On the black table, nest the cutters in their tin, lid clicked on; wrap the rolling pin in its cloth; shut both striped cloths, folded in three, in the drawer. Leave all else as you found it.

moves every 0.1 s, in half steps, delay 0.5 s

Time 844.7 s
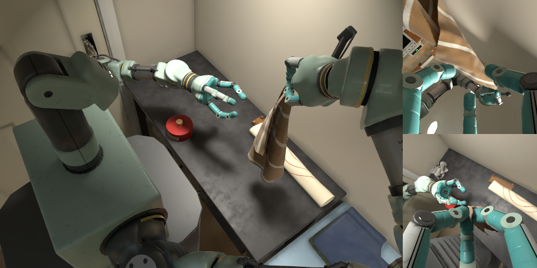C553 R547609366490571570553563444000t500491644i505506643m494499641e564597262 L524657396576488436562485577045t500531647i526485646m474485647e410674447

R504496501478534507500 L497504491497492498500
R503496502480534508500 L498502492497492498500
R504496501480536508500 L498502492498492499500
R504498501482536509500 L498502492497492501500
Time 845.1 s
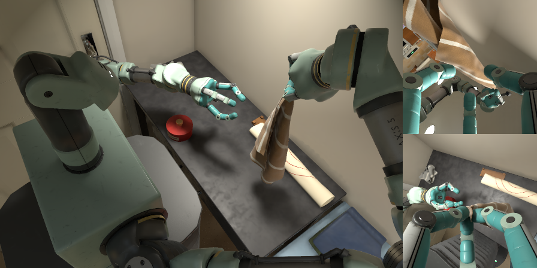C553 R548609366498577564540559430000t500491644i505506643m494499641e562591265 L524658396578488439559486579044t500530647i526485646m474485647e409674446

R503498499486538510500 L497504493497492501500
R503498499489538509500 L497502493497492501500t500499500i499500500m501501500
R501496498493538510500 L498502492498492499500t500499500m500501500
R501498498496540509500 L498502492498492499500t500500501
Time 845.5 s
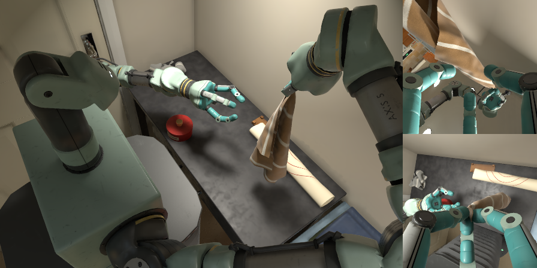C553 R549609367505584554522551417000t500491644i504506643m494499641e559585270 L523659395581486443555487582044t500530647i526485646m474485647e408676445

R501498498496540509500 L498502492498492499500t500501500
R501498498498540511500t500516491 L498502492497494501500
R500498500498540511500 L498502492496494499500
R501498498498540511500 L498504492496492499500t500499500m501500500
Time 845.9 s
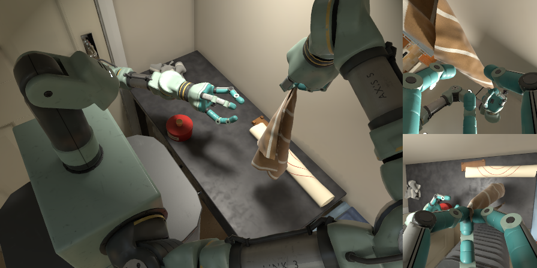C553 R550609367511589545502545411000t500491644i504506643m494499641e557580274 L523660394583485447552488585043t500529647i526485646m474485647e407677445

R501498498496540509500m518494489 L498504492497492498500t500499500
R501498498497540508500 L498502492498492499500
R501498498497540508500 L498502492498492499500
R500498500499540509500m518494488 L498502492
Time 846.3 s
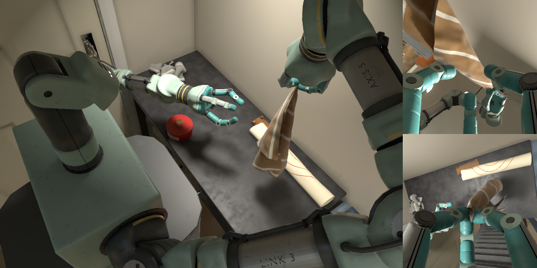C553 R551609367515590541481543412000t500491644i504507643m494499641e555578277 L523660393585484450549489587043t500530647i525485646m474486647e407677444

R501498498498540511500t500516490 L497502493497494501500
R501498498498540511500 L499500494
R503498499498540511500
R503498499498540511500 L499498497500498500500
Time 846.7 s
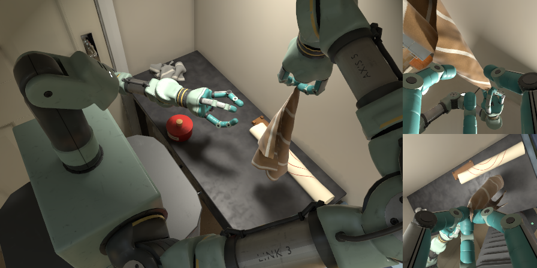C553 R551609367518591537463541416000t500491644i504507643m494499641e554575279 L523661393587483454545490589042t500529647i525485646m475486647e406679443

R502498501496540509500
R501498498496540509500
R501496498497540508500
R501498498499540509500
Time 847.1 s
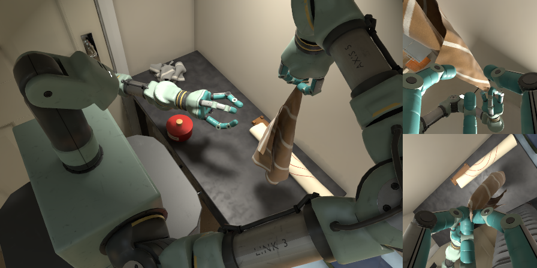C553 R552609367520593531442537427000t500491644i504507643m494499641e552574282 L523662392588483457542492590042t500529647i525485646m475486647e406679443

R503498499499540509500
R503498499498540511500
R503498499498540511500
R501498498498540511500
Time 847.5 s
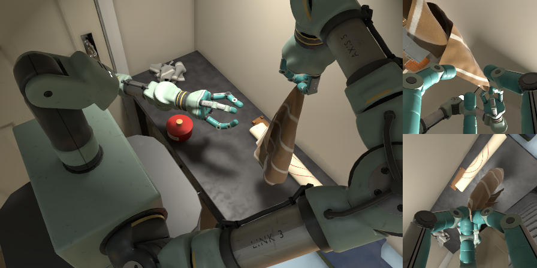C553 R552609367521595525427532440000t500491644i504507643m494499641e551572285 L523662392589483457542492590042t500529647i525485646m475486647e406679443

R501498498498540511500
R501498498496540509500
R504498498496540509500
R504498498496540509500
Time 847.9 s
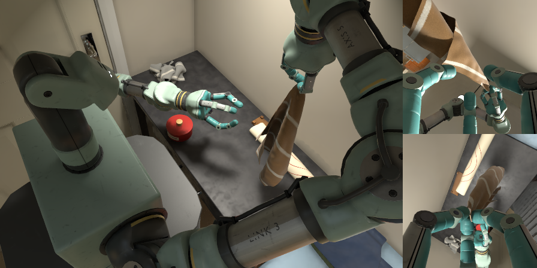C553 R553609368521596519414528457000t500491644i503507643m494499641e549571288 L523662392589483457542492590042t500529647i525485646m475486647e406679443

R503498499499538509500
R501498498499536509500
R501498498498530506500
R502498497498522506500
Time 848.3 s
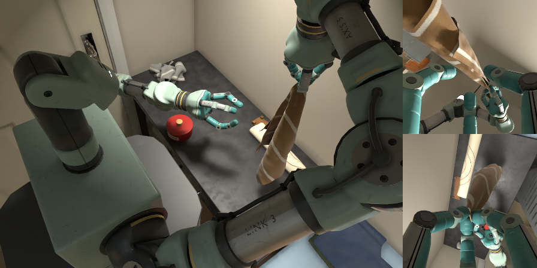C553 R553609368519597514406522475000t500491644i503507643m494499641e548570291 L523662392589483457542492590042t500529647i525485646m475486647e406679443

hold
hold
R498498496500504500500
hold
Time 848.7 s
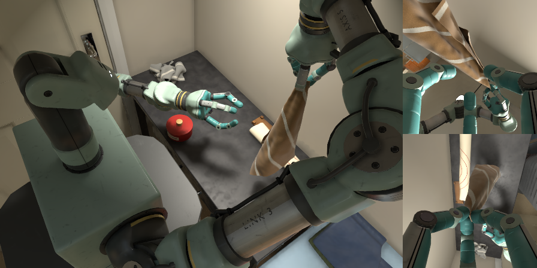C553 R554609368517598509402517494000t500491644i503507643m494499641e547569294 L523662392589483457542492590042t500529647i525485646m475486647e406679443

R498498496
hold
hold
hold
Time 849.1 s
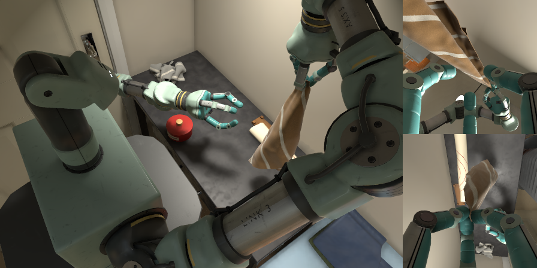C553 R554609368515599507401515502000t500491644i503507643m494499641e546569295 L523662392589483457542492590042t500529647i525485646m475486647e406679443

hold
hold
hold
hold
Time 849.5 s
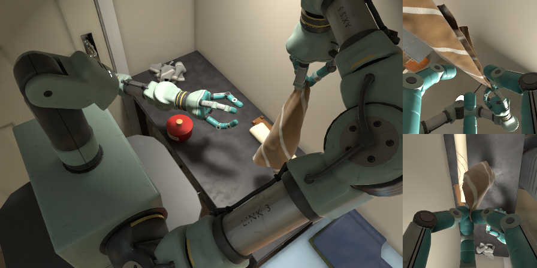C553 R554609368516599507401516503000t500491644i503507643m494499641e546569296 L523662392589483457542492590042t500529647i525485646m475486647e406679443

hold
hold
hold
hold
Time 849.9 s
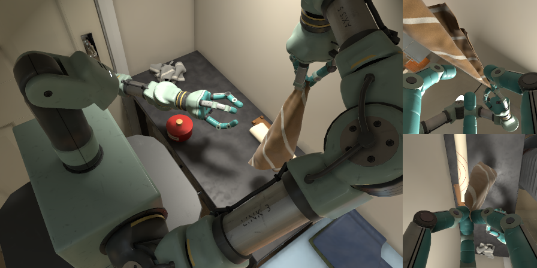C553 R554609368516599507401516503000t500491644i503507643m494499641e546569296 L523662392589483457542492590042t500529647i525485646m475486647e406679443

hold
hold
hold
hold
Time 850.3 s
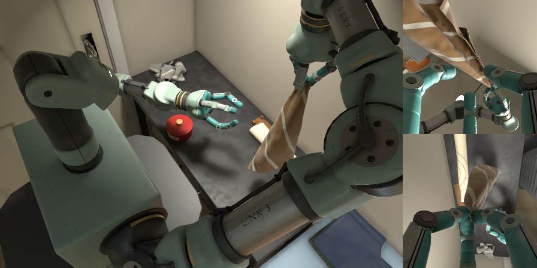C553 R554609368516599507401516503000t500491644i503507643m494499641e546569296 L523662392589483457542492590042t500529647i525485646m475486647e406679443

hold
hold
hold
hold
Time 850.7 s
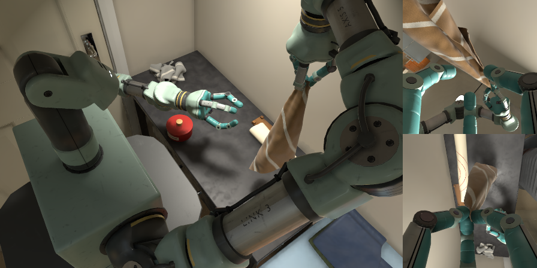C553 R554609368516599507401516503000t500491644i503507643m494499641e546569296 L523662392589483457542492590042t500529647i525485646m475486647e406679443

hold
hold
hold
hold
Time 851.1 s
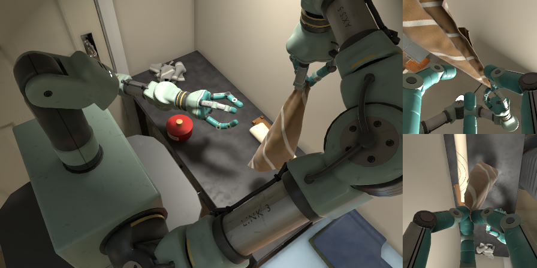C553 R554609368516599507401516503000t500491644i503507643m494499641e546569296 L523662392589483457542492590042t500529647i525485646m475486647e406679443

hold
hold
hold
hold
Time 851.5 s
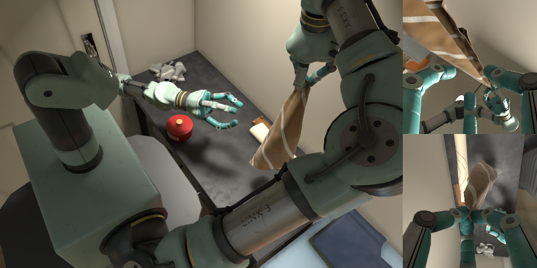C553 R554609368516599507401516503000t500491644i503507643m494499641e546569296 L523662392589483457542492590042t500529647i525485646m475486647e406679443

hold
hold
hold
hold
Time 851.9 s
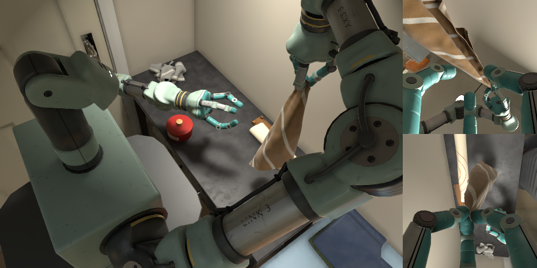C553 R554609368516599507401516503000t500491644i503507643m494499641e546569296 L523662392589483457542492590042t500529647i525485646m475486647e406679443

hold
hold
hold
hold
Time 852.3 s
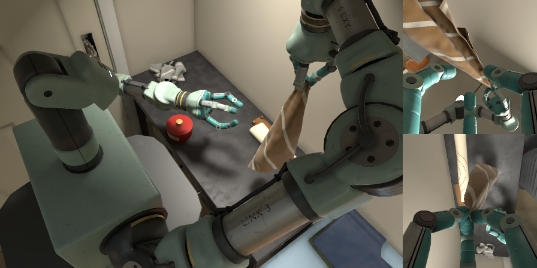C553 R554609368516599507401516503000t500491644i503507643m494499641e546569296 L523662392589483457542492590042t500529647i525485646m475486647e406679443

hold
hold
hold
hold
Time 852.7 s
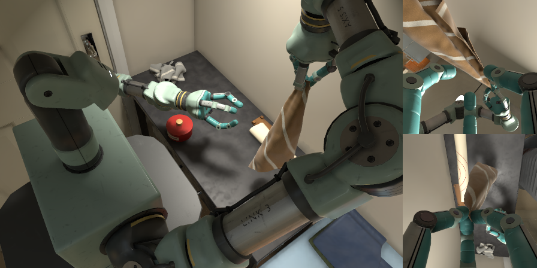C553 R554609368516599507401516503000t500491644i503507643m494499641e546569296 L523662392589483457542492590042t500529647i525485646m475486647e406679443

hold
hold
hold
hold
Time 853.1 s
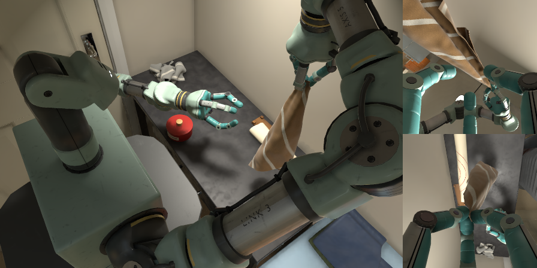C553 R554609368516599507401516503000t500491644i503507643m494499641e546569296 L523662392589483457542492590042t500529647i525485646m475486647e406679443

hold
hold
hold
hold
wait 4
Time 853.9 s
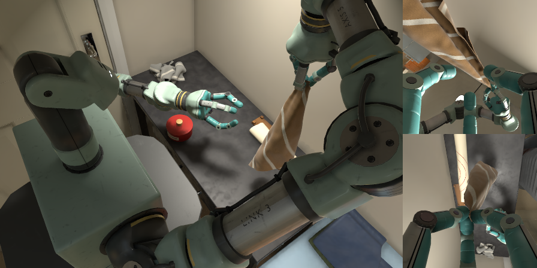C553 R554609368516599507401516503000t500491644i503507643m494499641e546569296 L523662392589483457542492590042t500529647i525485646m475486647e406679443

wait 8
L502498497498502503500
L508498496493504507500t500499500m501500500
L517498497487510513500t500496499i495503499m505503499
L526496498478514519500t500498500i499501500m501501500
L533498498472518525500t500496499i496503499m505503499
L537498498470520528500t500501500i501500500m500500501
L538498497467522531500t500501501i500500501m499499501
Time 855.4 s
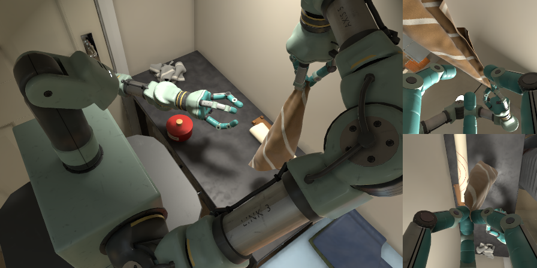C553 R554609368516599507401516503000t500491644i503507643m494499641e546569296 L523662392589483457542492590042t500529647i525485646m475486647e406679443

L540498498467522531500t500501500m499500500
L540498498467522531500t500496499i496502499m505503498
L540498498467522531500t500499500i499500500m501501500
L540498498467522531500t500497499i496503498m505502498
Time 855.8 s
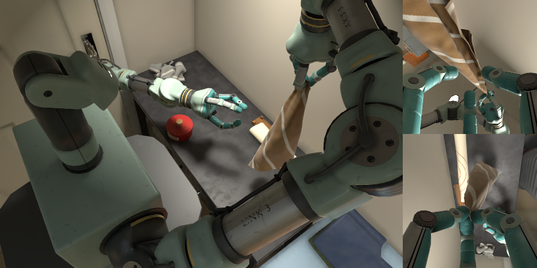C553 R554609368516599507401516503000t500491644i503507643m494499641e546569296 L527662392587486453548504588036t500526646i523487646m478487646e410676445

L539498499466522533500t500500501i500500501m499499501
L539498499466522533500t500498499i497502499m503501499
L540498498467522531500t500500501i500500501m498499501
L540498498467520531500t500497499i496502499m503502499
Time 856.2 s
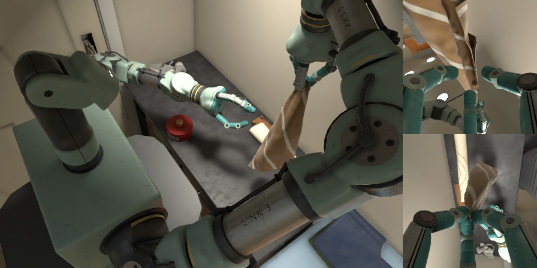C553 R554610368516599507401516503000t500491644i503507643m494499641e546569296 L533662392583491445555530578032t500525646i521488646m480489646e418671449

L540498498467520531500t500499501i500500501m499500501
L540498498467520531500t500498499i496502499m504502499
L540498498467522531500t500501501i501499501m499499501
L540500498467522531500t500500501
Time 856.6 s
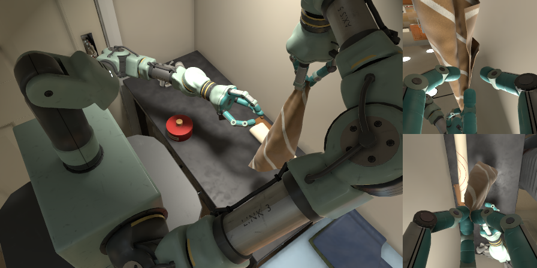C553 R554609368516599507401516503000t500491644i503507643m494499641e546569296 L539663392577493437557552564029t500524646i520489646m481489646e426667451

L535500497470520528500
L530498498475516524500
L521498497482512517500
hold
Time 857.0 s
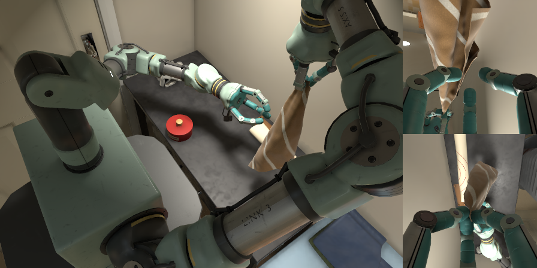C553 R554609368516599507401516503000t500491644i503507643m494499641e546569295 L545663391571494430553571547025t500522646i517490646m483490646e434664451

hold
hold
hold
hold
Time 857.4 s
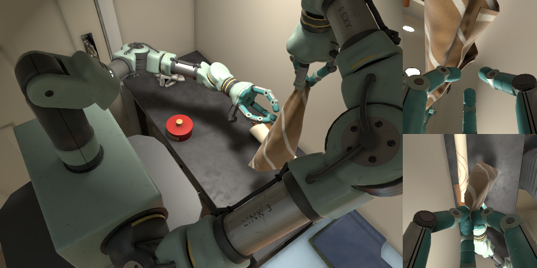C553 R554610368516599507401516503000t500491644i503507643m494499641e546569295 L551663391564492424546584530028t500522647i519489647m481489647e443662450

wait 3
L503496495
L508496491t500499500i499501500m501501500
L516496487
L521496483t500498500
L526496479
L527496477
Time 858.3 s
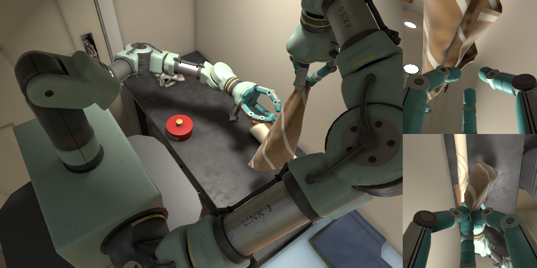C553 R554609368516599507401516503000t500491644i503507643m494499641e546569295 L552663391563491423544586526028t500522647i519489647m481489647e445662449

L527496474
L524494475
L521496476
L518496476
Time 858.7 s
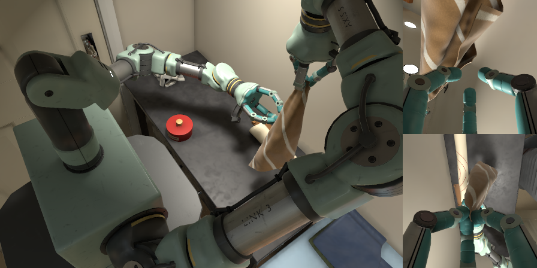C553 R554609368516599507401516503000t500491644i503507643m494499641e546569295 L554663390563491423544586526026t500521647i518490647m482490647e447662449

L517496478
L515496477
L514496478
L513496480
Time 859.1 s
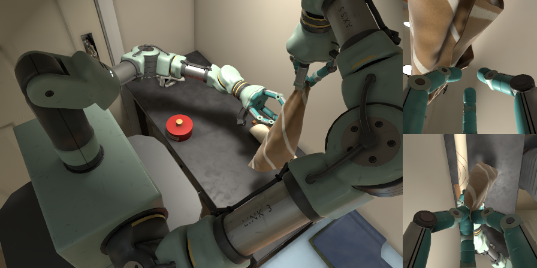C553 R554610368516599507401516503000t500491644i503507643m494499641e546569295 L558663387563491423544586526025t500520647i518490647m482490646e452662447

L511496483
L507496486
hold
L501498496
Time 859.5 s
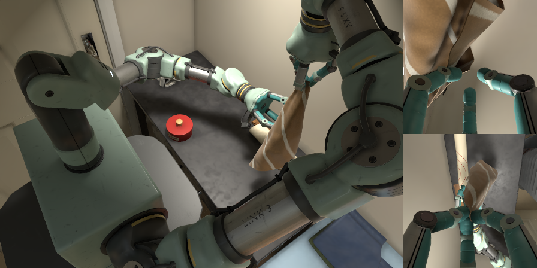C553 R554609368516599507401516503000t500491644i503507643m494499641e546569295 L560663384563491423544586526025t500520647i518490647m482490646e455662446

hold
hold
hold
hold
